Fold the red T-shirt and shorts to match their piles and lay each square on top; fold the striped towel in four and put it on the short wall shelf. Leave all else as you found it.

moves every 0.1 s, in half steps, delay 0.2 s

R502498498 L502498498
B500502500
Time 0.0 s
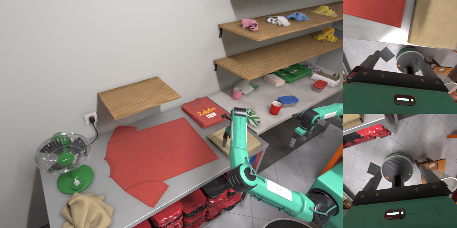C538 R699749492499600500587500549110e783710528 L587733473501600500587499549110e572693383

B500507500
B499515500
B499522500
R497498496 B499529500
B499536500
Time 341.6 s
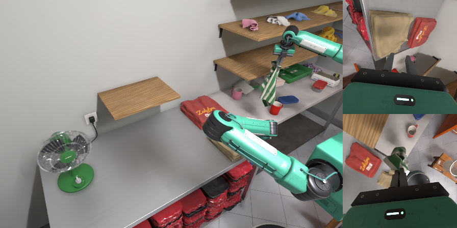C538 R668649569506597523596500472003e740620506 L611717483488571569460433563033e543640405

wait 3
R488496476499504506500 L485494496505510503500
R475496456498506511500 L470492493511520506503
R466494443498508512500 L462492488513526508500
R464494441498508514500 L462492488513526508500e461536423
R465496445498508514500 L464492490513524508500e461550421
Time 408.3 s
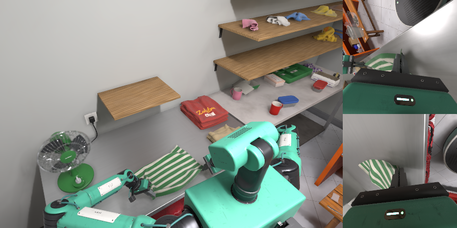C538 R547776459462587532543548423002e656703458 L474777411564576501424564514002e400691338

hold
hold
hold
L502498498
hold
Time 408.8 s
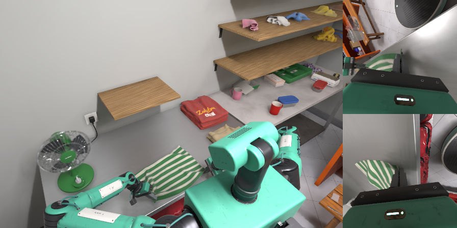C538 R548777456462587532543547423002e657703457 L475778409565576500425564515002e400691338

L504498497
hold
hold
hold
R490478516 L488476516500498500500
R479456534 L477454534500496500500
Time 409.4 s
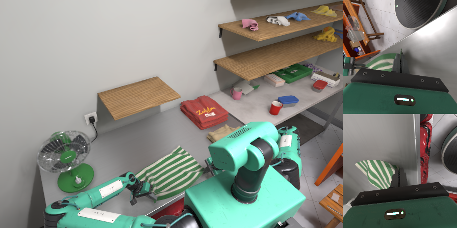C538 R548777456462587532543548423002e657703457 L475778409564576500425564515002e400691338

R475446543e479466520 L471446543500494500500
R475448543 L472448541502494500500
R474446541 L474446541502494500500
R474446539 L476446538502494500500e503476516
R474446541 L476446538500492502500
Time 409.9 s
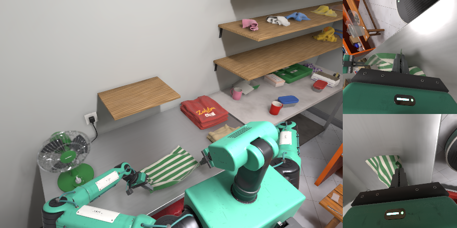C538 R543766466462587532543547423002e654697461 L469766419565576503424564512002e400687339

R475446543 L474446541503486504500
R476444540500500498500 L474444541503478504500
R474440541499500496500 L471440543505472505500
R473438543497500496500 L471438543505470507500
R473438545 L473438543505470507500
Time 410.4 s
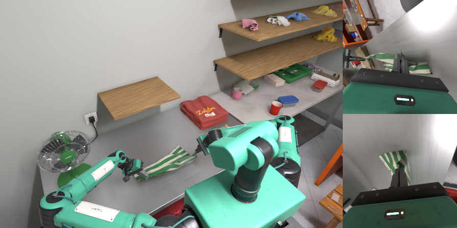C538 R535749479463587532544546423002e647689465 L461750431561578515421561501002e400678339

R473438545498500498500 L473438543503470508500
R473440543499500496500 L473440543503470508500
R473440543499500496500e462468516 L473440543505470507500e505456505
R473442545 L471440543505470507500
R473442545500500498500 L471442543503474508500
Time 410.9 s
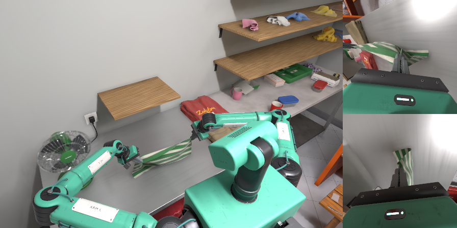C538 R528735490466589530545543422002e641684468 L453736442550581532420557482002e400670338

R473446545 L471446543501476508500
R475450543 L472450541499480506500
R475452543502502500500 L474452541499484506500
R474454541 L474454539499484506500
R474454541502500500500 L474454539499484506500
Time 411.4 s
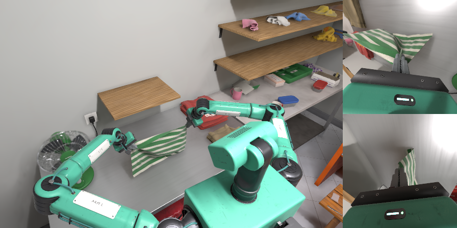C538 R520721502467590529546542422002e632677471 L445721454537583542422552466002e402660342

R475454543502500498500 L472454541499484506500
R475454543 L473456543499484506500
R473454543504500499500 L473456543499484506500
R475456543 L473456543499484506500e523476539
R475458543 L473456543499486506500e527472540
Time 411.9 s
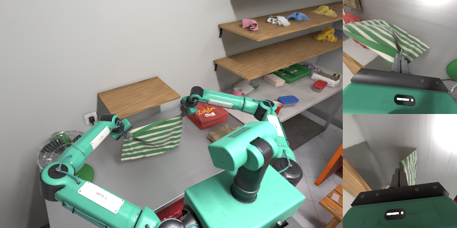C538 R512708515469590530546542422002e619671473 L437709467525585546426547453002e407651350

R476460540502502500500 L474458541499486504500
R486474525 L483474523499490504500
R495488507502500500500 L495488507500496502500
hold
L501498496
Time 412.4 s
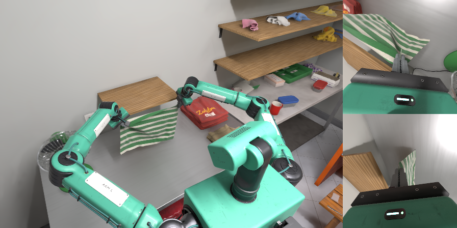C538 R507700523469590531546543422002e610667474 L431701475518586547429544445002e411646357

hold
hold
hold
L500500498
hold
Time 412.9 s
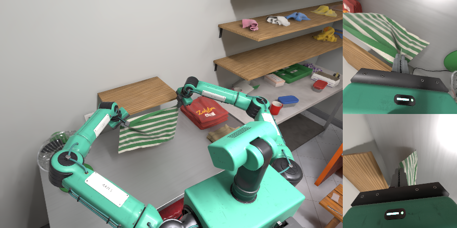C538 R507700523469590532546543422002e611667474 L431701475518586547429545446002e411646357

hold
hold
hold
hold
hold
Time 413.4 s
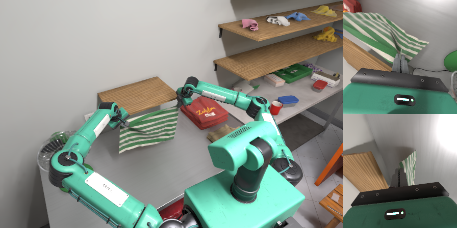C538 R507700523469590532546543422002e611667474 L431701475518586547429545446002e411646357

hold
hold
hold
hold
hold
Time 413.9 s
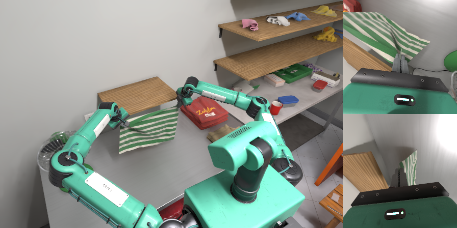C538 R507700523469590532546543422002e611667474 L431701475518586547429545446002e411646357

hold
hold
hold
hold
hold
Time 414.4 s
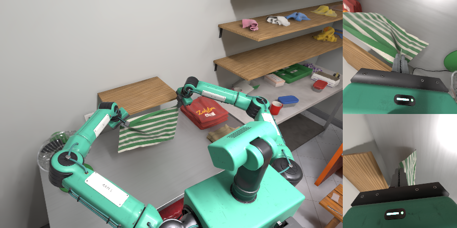C538 R507700523469590532546543422002e611667474 L431701475518586547429545446002e411646357

hold
hold
hold
hold
hold
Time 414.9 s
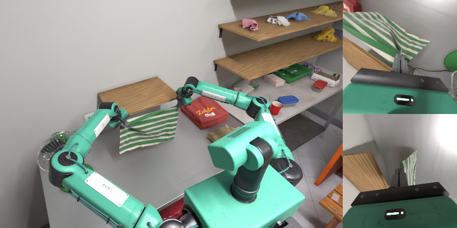C538 R507700523469590532546543422002e611667474 L431701475518586547429545446002e411646357

hold
hold
hold
hold
hold
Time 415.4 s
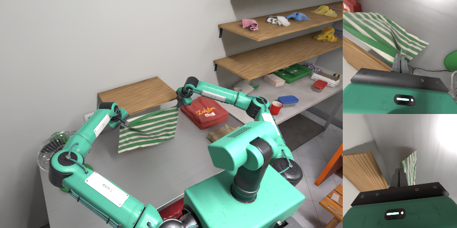C538 R507700523469590532546543422002e611667474 L431701475518586547429545446002e411646357

hold
hold
hold
hold
hold
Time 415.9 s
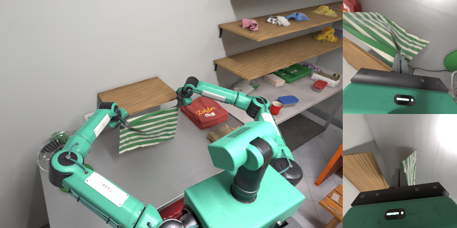C538 R507700523469590532546543422002e611667474 L431701475518586547429545446002e411646357

hold
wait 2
R522496464492498501500e524496498 L522498464495492493500
R544494432484498503500 L543498430491484483500
R557490416483496505500 L555496412491482479500
R555492414480496503500 L555498412491482479500
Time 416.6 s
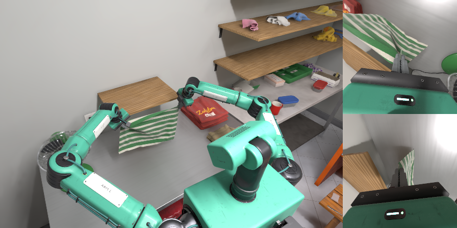C538 R511700517468591527546539421002e617667473 L435702469520587546435547440002e409645352

R553496416480496503500 L551504417489482480500
R552498419480496503500 L548506419489484480500
R552498419480496503500 L550504419489484480500e488498449
R552496419480496503500 L551502417489482480500e490496449
R552496419480496501500 L551502417487482480500e490500453
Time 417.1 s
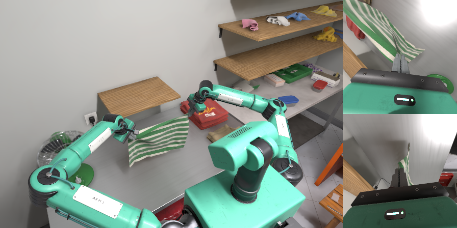C538 R524699497464593512548529417002e631669471 L448702449529586543452551429002e405644339

R552498419480496499500 L550504419487484480500e491506457
R548500423481498497500 L545504426485488482500e494504462
R547500429483498497500 L543506428484490486500e495504468
R545500430485496494500 L543508428484490486500e495504468
R545500430485496494500 L543508428486490486500e495508466
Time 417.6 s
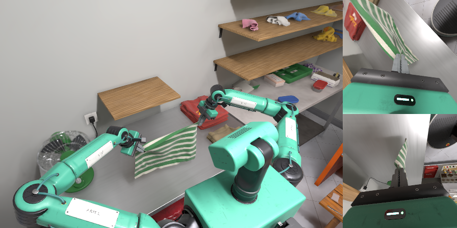C538 R536699476464593496550515415002e645671467 L461703429538585537472549418002e403644325

R545500430485498494500 L543506426486492486500e497508468
R547500427485498494500 L543508426484492486500e497508470
R547502427485496494500 L543510428484490486500e497510472
R545502430483496495500 L543512430481490485500e495512472
R542504434481496493500 L542514432479488483500e496514476
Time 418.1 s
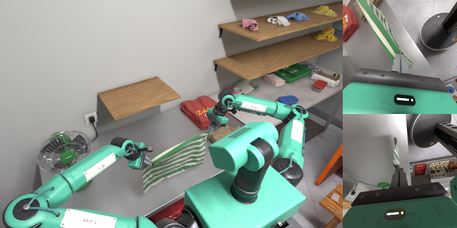C538 R548700458469593483553502415002e655672462 L473706410546584530485540410002e402646316

R539506439478496491500 L537516439479486481500e494518477
R533508452483498493500 L528520451484490486500e496516487
R524514464491498495500 L520524462489496492500e497510494
R520522470495498497500 L516528471491498497500e498508502
R517528477496498499500 L514532475492496499500e494520503
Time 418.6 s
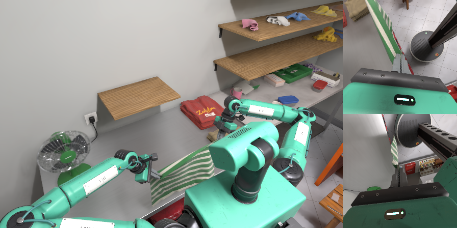C538 R558702443474591468555486417002e662673458 L483711396555581522498527404002e401649309

R513532482496500499500 L511536478494496499500e492530503
R510536486496500499500 L507538483494498499500e493526509
R508542489 L504544489496498499500e494518511
R507550495 L501552494e494528513
R504556497500500498500 L501558496e492536515
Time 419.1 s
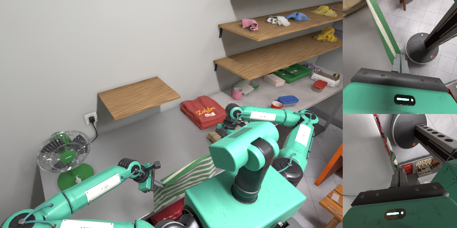C538 R561711438476590465555483418002e665676456 L486720391556581518501521402002e399655309

R504562497 L499562496
R502564498 L499564496
R504564497 L499566496e495542517
R504562497 L500564498
R502564498 L498564498
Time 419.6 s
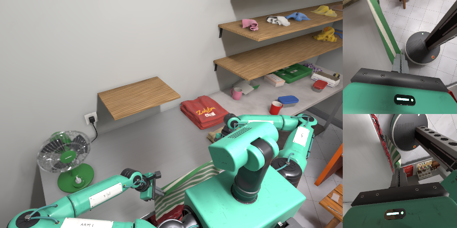C538 R561729437477591464555482419002e667682454 L487738390557580518501521402002e397665314

R502562500502500502500e500516498 L498564498
R499558504504500501500e498512500 L496560501e500544512
R488540524511502504500 L485540521505498503500
R473522543515504506500 L470522541509496505500
R466508554515504506500 L462508555509496505500
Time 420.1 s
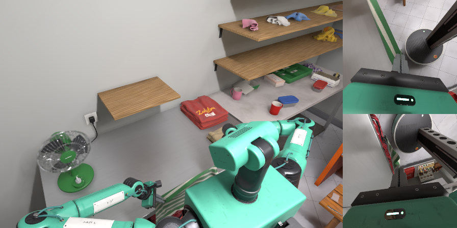C538 R561744438476591466555484418002e666686454 L486753391556581518501521402002e397672318

R465506556513502504500 L463506557507496505500
R465504558513502504500 L463504557507496505500
R465502556513502504500 L462502555507496503500
R465500556513502504500e469498519 L462500555507498503500e504498524
R465500556511502504500 L462502555509498505500e502496526
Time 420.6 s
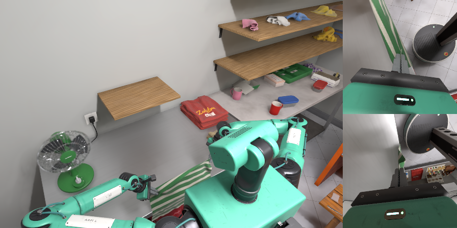C538 R551747453472593478554496416002e660688458 L477755405553581525503528404002e397675322

R465500558511502502500 L463502557507496505500
R467500558510502500500 L463500557507496505500
R465500556510502500500 L463500557507496505500
R465498556509502503500 L462500555507496505500
R465498556509502503500 L462500555
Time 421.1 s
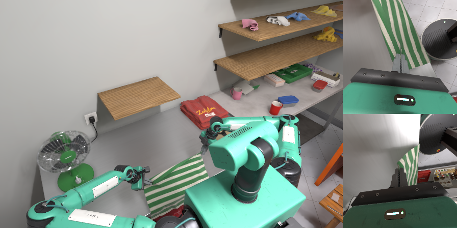C538 R541747469470595487553505415002e649688464 L466756422550581532505534406002e398676329

R467498556510502500500 L463498557505498505500
R465498556510502500500 L463500557507496505500
R468498554508502501500 L466498552507496503500
R481500533 L477498530
R494498511 L491498510
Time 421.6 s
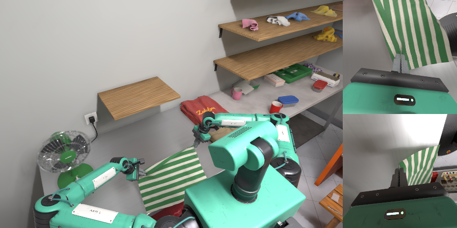C538 R531747484469595494551511415002e640689468 L457756437547581537505539408002e399678336

hold
L502498498500500502500
Le501494508
hold
hold
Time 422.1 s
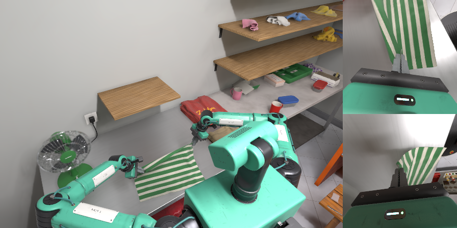C538 R530747486469595495551512415002e638689468 L456756438546581537505539408002e399677338

hold
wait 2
R493498517502498500500 L497496505502500502500
R481498535502494500500 L494496513
R477498544502494502500 L492496515502500502500
R477498544502494502500e467498509 L492496515503500504500
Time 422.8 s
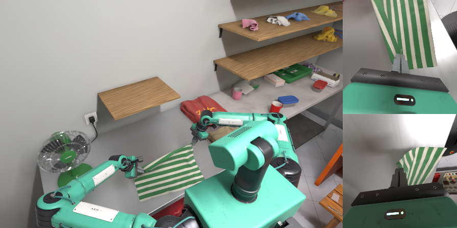C538 R529747488470595495552512416002e635689469 L455756439546581538505540409002e399677338

R478498542504494501500e465498510 L494494515503500504500
R480496542504494501500e461498510 L494494515502500502500
R479498544502494502500 L494494515502500502500
R479496544502494500500 L492496515503500504500
R478498542504494499500 L492496515503500504500
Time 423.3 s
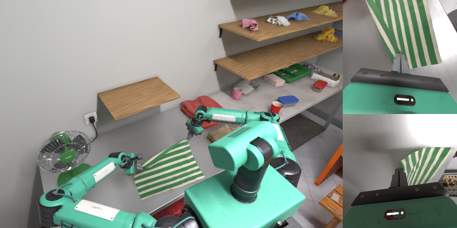C538 R523747500469595495557514419002e627689472 L453755444544581539504542409002e400678341

R480498540504494501500 L494494513504500501500
R490498524 L497496507502500502500
hold
hold
hold
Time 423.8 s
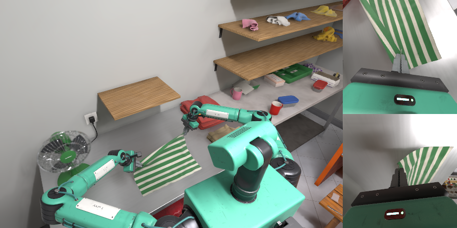C538 R518747510469595495561515422002e620690473 L452754448543580540502544410002e401678343

R504498499
hold
R505500493502502500500 L500498498503506504500
R511500482504504501500 L499496496509516507500
R518502473507506503500 L499494494512524510500
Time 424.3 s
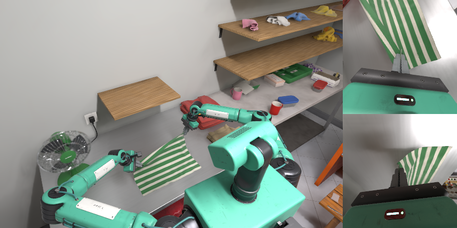C538 R518747510469595495560516422002e620689473 L452754448543581540502544410002e401678343

R519504469509506503500 L500496490514528514500
R519508467509506503500 L502498489514528514500
R517508467507508503500 L501498492514528512500
R517510469507508503500 L501498492514528512500
R517510469509506503500 L502500489514530510500
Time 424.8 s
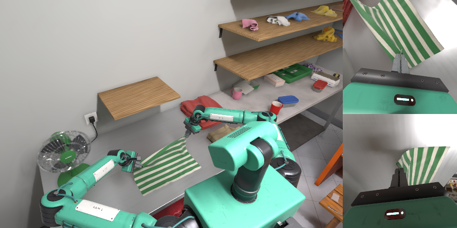C538 R522749503467594503556522420002e629690471 L451754446544581539476553418002e400680341

R517512467509506503500 L504502485511530508500
R517514467509506505500 L504506485511530506500e500510498
R517516469511504504500 L503508483511532506500
R517518469511504502500 L505512483511532506500
R517518469509506503500 L507514481511532504500
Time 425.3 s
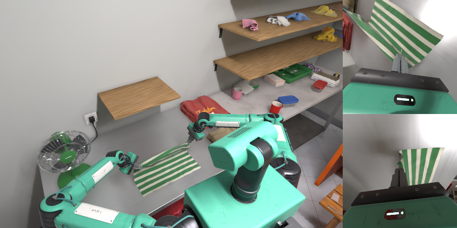C538 R525752495465593511550529419002e635691469 L452755444548580537454558433002e400682339

R517520469511506502500e519504493 L507516481511532504500
R519520469511504502500 L507516479511532504500
R519520467511504502500 L509518478509532503500
R519524467509504503500 L510522476508532501500
R517526469508502501500 L510522476508532501500
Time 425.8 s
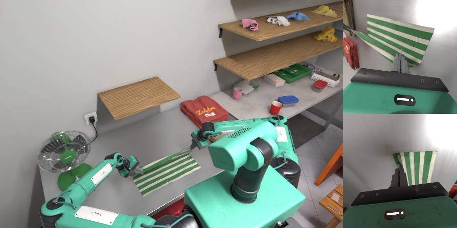C538 R530758487464590523546539420002e643694466 L453760439554579528432561459002e400688338

R517526469510502500500 L510526474506532501500
R517526469511504502500 L512526474506532501500
R518526471511504502500 L510524476508532499500
R516522475508502501500 L508522476506528499500
R513520478506502501500 L509522478504524499500
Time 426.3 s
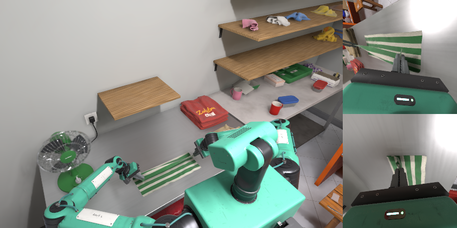C538 R535766478463587532542546422002e647699464 L456767432561578516424563485002e401694339

R511520480506502501500 L509522480504520499500
R511520480506500501500 L509520480504518499500
R511520480507500503500 L509520480504518499500
R511520480507500503500 L511522478504520499500
R511522480506500501500 L511522478504522499500
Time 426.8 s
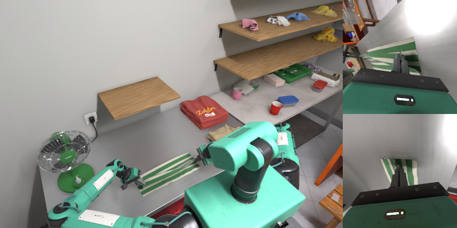C538 R538771474463585537541551424002e648702462 L458772428564577507423564502002e402697340

R508518485504502501500 L507518483504518499500
hold
R502500498
hold
hold
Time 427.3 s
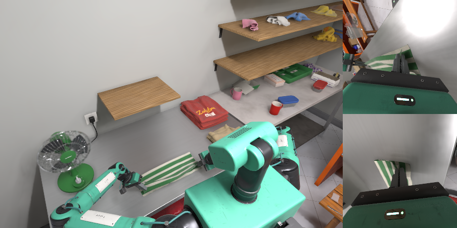C538 R540776470462583541540554426002e650706460 L459777423565576499425564515002e403700341

hold
hold
L502496500
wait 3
R500496500 L497476509498488502500
R498492502 L495454521498476502500
